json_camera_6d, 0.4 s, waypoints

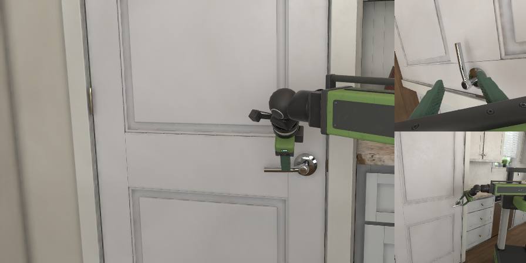R 249 67 1451, 17 52 84, 15 -85 50, 63. Camera 1305, -3 -98 -20
{"arm": {"position": [0.249, 0.067, 1.451], "rotation": [-0.975, -0.041, 0.218, 0.147, -0.854, 0.498], "gripper": 0.063}}

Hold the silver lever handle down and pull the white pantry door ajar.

{"arm": {"position": [0.250, 0.121, 1.462], "rotation": [-0.975, -0.041, 0.217, 0.144, -0.863, 0.485], "gripper": 0.063}}
